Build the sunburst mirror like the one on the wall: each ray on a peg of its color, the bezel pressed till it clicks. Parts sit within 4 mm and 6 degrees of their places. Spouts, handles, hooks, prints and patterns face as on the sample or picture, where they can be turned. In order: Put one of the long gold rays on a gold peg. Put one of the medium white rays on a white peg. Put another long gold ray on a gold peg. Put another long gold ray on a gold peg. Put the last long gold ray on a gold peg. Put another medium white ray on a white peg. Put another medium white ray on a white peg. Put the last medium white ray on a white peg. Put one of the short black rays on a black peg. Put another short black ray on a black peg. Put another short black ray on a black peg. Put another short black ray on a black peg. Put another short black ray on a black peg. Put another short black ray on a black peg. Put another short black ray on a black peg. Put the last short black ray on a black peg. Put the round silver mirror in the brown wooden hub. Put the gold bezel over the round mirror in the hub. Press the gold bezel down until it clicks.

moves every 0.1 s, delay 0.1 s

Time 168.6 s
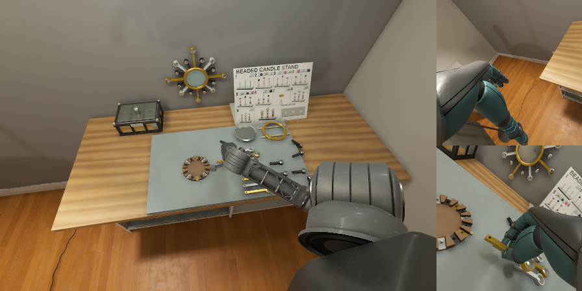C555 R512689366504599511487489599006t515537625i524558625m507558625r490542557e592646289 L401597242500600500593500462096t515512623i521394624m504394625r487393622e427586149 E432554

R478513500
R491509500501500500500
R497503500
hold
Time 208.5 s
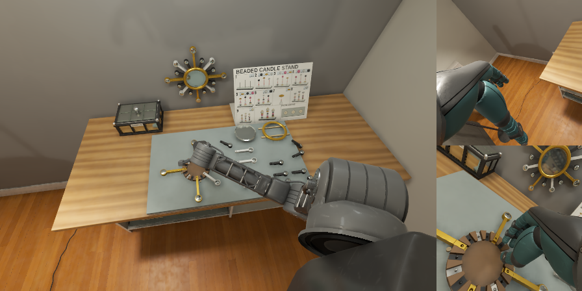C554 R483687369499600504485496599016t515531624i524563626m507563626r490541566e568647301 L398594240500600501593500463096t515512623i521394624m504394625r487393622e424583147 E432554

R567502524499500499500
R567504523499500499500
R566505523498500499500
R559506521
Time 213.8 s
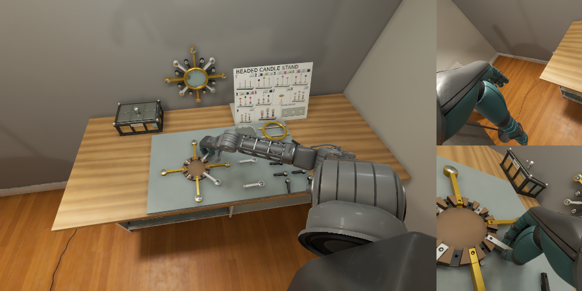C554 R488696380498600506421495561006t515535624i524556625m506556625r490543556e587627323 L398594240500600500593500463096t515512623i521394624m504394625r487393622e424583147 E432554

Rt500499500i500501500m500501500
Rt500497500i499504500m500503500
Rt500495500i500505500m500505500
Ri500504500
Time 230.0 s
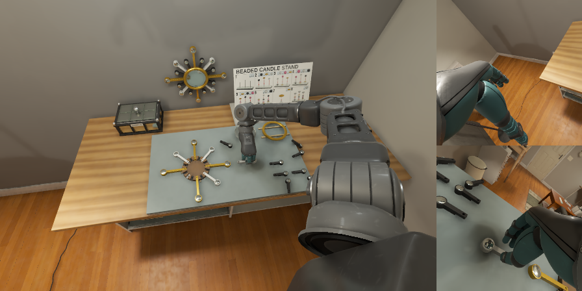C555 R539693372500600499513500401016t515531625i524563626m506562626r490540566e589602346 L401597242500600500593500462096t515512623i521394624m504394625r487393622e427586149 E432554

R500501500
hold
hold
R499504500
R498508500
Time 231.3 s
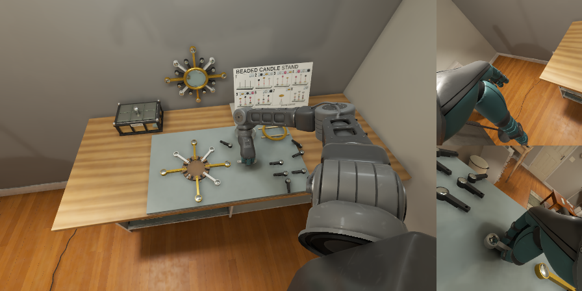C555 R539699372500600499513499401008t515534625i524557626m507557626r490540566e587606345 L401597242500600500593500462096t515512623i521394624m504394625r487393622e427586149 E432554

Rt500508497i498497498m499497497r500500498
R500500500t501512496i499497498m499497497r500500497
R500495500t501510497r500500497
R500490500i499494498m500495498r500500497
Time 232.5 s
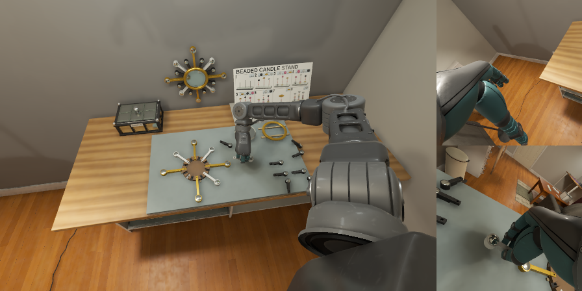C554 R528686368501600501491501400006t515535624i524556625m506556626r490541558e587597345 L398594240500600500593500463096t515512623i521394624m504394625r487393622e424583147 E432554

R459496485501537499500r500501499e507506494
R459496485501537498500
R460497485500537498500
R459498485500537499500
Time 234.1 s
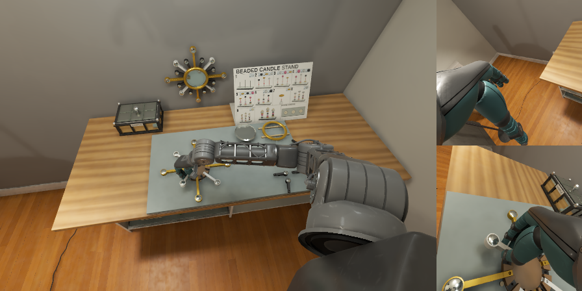C555 R469692347506599489413510548006t515535624i524556625m506556626r490543556e577634329 L401597242500600500593500462096t515512623i521394624m504394625r487393622e428586149 E432554

R493505498
R498502499500502500500
R500500500500500500500
hold
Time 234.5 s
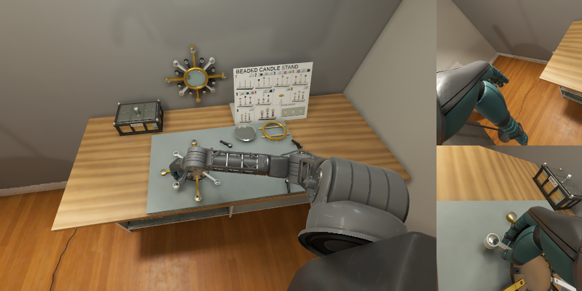C555 R465694345504599488421511560006t515535624i524556625m506556626r490543556e572639325 L401597242500600500593500462096t515512623i521394624m504394625r487393622e427586149 E432554

hold
R500505501500499498500
R499509501501498497500
R499510501
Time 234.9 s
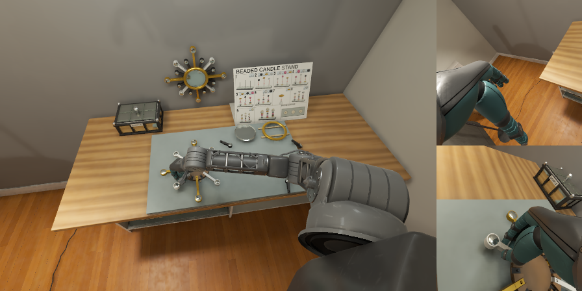C555 R465695345506599488420512559006t515535624i524556625m506556626r490543556e572639325 L401597242500600500593500462096t515512623i521394624m504394625r487393622e427586149 E432554

R499507500
R499504501
R497502502
R499502501503500503500
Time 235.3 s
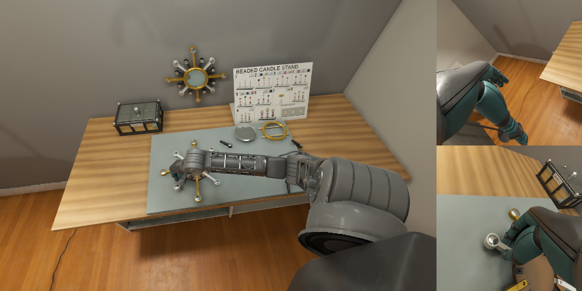C555 R464698346507599489420512559006t515535624i524556625m506556625r490543556e571639325 L401597242500600500593500462096t515512623i521394624m504394625r487393622e427586149 E432554

R501504499506500505500
R503506496509500505500
R501507496510500504500t501507498i499496499m500497499
R500504497507500503500t500502500i500499500m500499500
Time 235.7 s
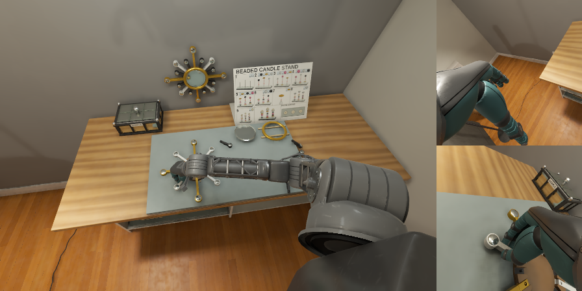C555 R464699346501600498419502559006t515535624i524556625m506556626r490543556e573640323 L401597242500600500593500462096t515512623i521394624m504394625r487393622e427586149 E432554

R501502499t500499500i500501500m500501500
Rt500497500i500503500m500503500
Rt500496500i500505500m500504500
Rm500504500
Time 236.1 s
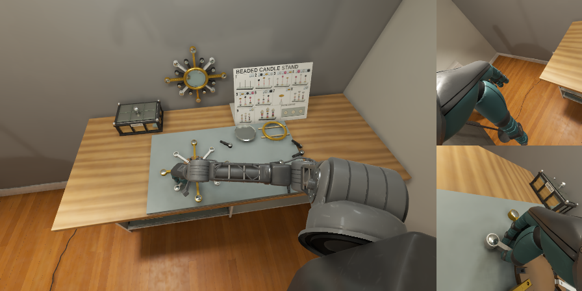C555 R465700345500600502419498559010t515533625i524559626m507559626r490543556e574641320 L401597242500600500593500462096t515512623i521394624m504394625r487393622e427586149 E432554

Rt500499500m500503500r500498504
Rr500499505
Rr500499505
Rr500499505
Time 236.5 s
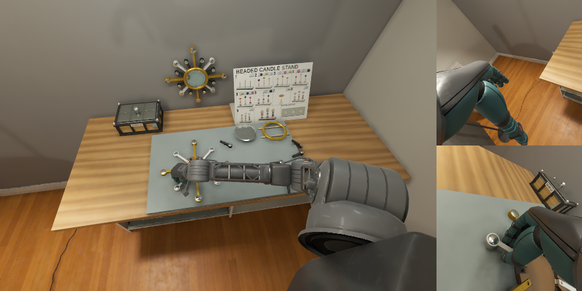C555 R465700345500600502419498559016t515531625i524562626m507562626r490541560e574641320 L401597242500600500593500462096t515512623i521394624m504394625r487393622e427586149 E432554

Rr500499505
hold
hold
R500494500
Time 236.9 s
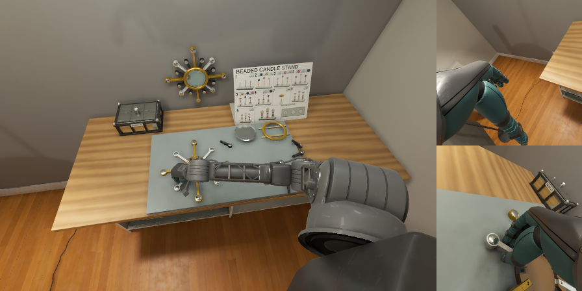C555 R465700345500600502419498559016t515531625i524562626m507562626r490540566e574641320 L401597242500600500593500462096t515512623i521394624m504394625r487393622e427586149 E432554

R500488500
R500482501
R500480501
R500479500
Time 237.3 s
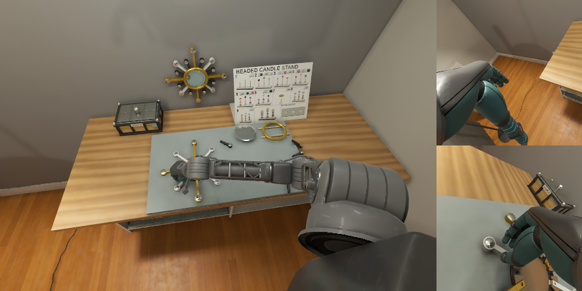C555 R465695346499600502419498559016t515531625i524562626m507562626r490540566e575641321 L401597242500600500593500462096t515512623i521394624m504394625r487393622e427586149 E432554

R500481500
R501488500
hold
hold
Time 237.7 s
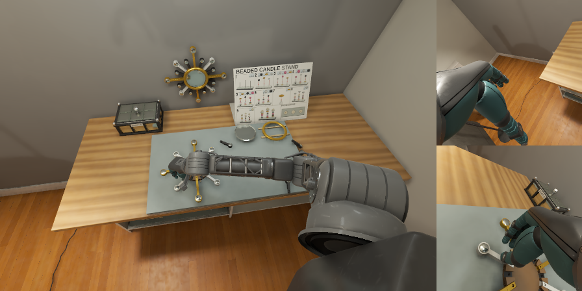C555 R465689346500600502419498559016t515531625i524562626m507562626r490540566e575639323 L401597242500600501593500462096t515512623i521394624m504394625r487393622e427586149 E432554

hold
Rm500500499
Rt500496501i499507501m499497497
Rt500483502i498521502m498486485
Rt500468501i497533501m499480467
Rt500464498i494534497m501489460
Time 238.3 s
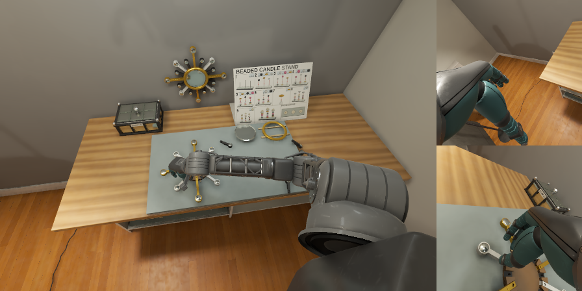C555 R465689345500600502419498559029t515520626i523577628m505551615r490540566e575639323 L401597242500600500593500462096t515512623i521394624m504394625r487393622e427586149 E432554

Rt500474496i493522495m501498470
Rm501500484
Rm500499493
hold
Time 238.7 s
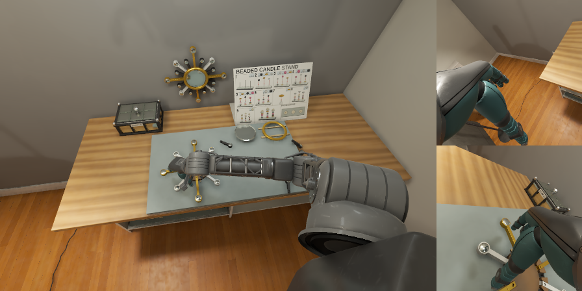C555 R465689345500600502419498559070t515489623i516605624m506543576r490540566e575639323 L401597242500600500593500462096t515512623i521394624m504394625r487393622e427586149 E432554

hold
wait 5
R502499503500503500500t500506502i499494502
R505498506500505500500t500517502i499482502
R510498511500508500500t500515501
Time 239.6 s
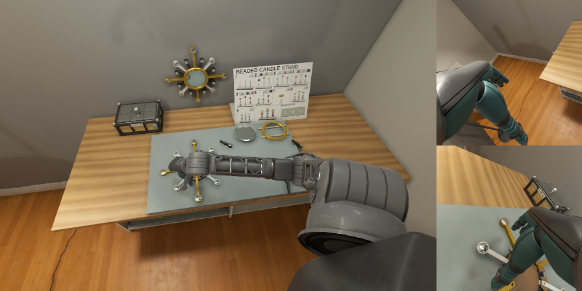C555 R465689346500600502421498561066t515491624i515602625m506543574r490540566e576639323 L401597242500600500593500462096t515512623i521394624m504394625r487393622e427586149 E432554

R515498516500511500500t500510500i500489500
R518499519500515500500t500508499i500490499
R520500521500516499500t500511500i500489500e507500495
R520500522500517499500t500511500i500488500e507500496
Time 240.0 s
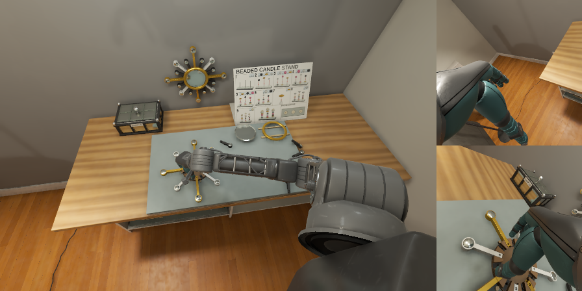C555 R471688352500600502432498573040t515508625i515583625m506543574r490540566e578640321 L401597242500600501593500462096t515512623i521394624m504394625r487393622e427586149 E432554

R521500523500517500500t500511500i500488500
R521501522499517500500t500509500i500488500
R521501522500516500500t500509500i500494500
R520501522500516500500t500503500
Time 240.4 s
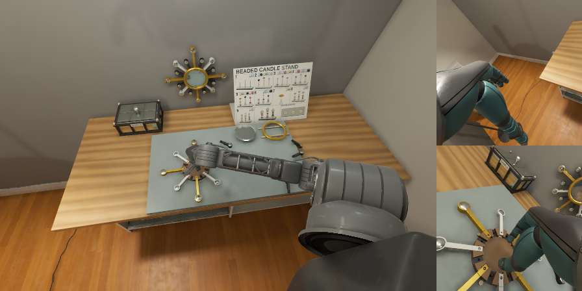C554 R476684360500600501451499587019t515521625i515568626m506543574r490540566e577636318 L398594240500600500593500463096t515512623i521394624m504394625r487393622e424583147 E432554

R520501522500517500500t501504499i501493499m500501499r500500499
R521501522500517500500t500505500i500497500m500501500r500500501
R521502522500517499500t500504499i500496499r500499500
R521503522500516499500t500503500i500501500m500500501r500500501
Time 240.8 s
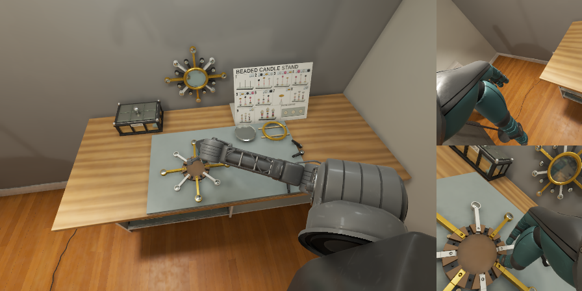C554 R484685369500600501472499596012t515527624i515564625m506544574r490540566e578638315 L398594240500600501593500463096t515512623i521394624m504394625r487393622e424583147 E432554

R520503522500516500500t500501500
R520503522500517500500e498501499
R520503522500517500500
R520503523500516500500
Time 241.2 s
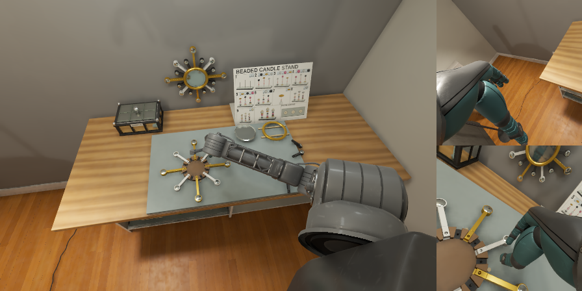C554 R493686377501600501495499600010t515528624i516564625m506544574r490540566e577639313 L398594240500600500593500463096t515512623i521394624m504394625r487393622e424583147 E432554

R521504522500516500500
R521505522500517500500
R520505522500517500500
R520505522500516500500
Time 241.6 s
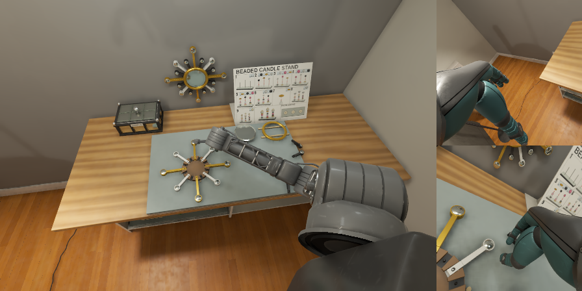C554 R501688386500600500519500598010t515529624i516564625m506544574r490540566e575640313 L398594240500600500593500463096t515512623i521394624m504394625r487393622e424583147 E432554

R521505521500516500500
R519505519500515500500
R515504517500513499500
R510504512500509499500e495499506
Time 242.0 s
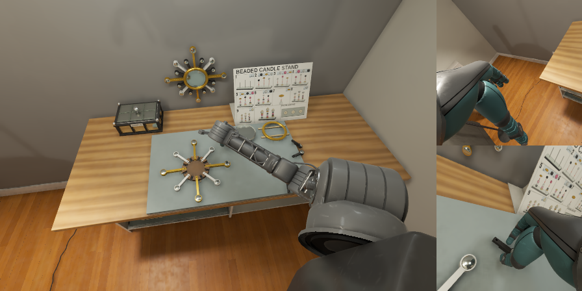C554 R509690394500600500539500592010t515529624i516564625m506544574r490540566e571641313 L398594240500600500593500463096t515512623i521394624m504394625r487393622e424583147 E432554

R506504508500505500500
R504503503500502500500
hold
hold
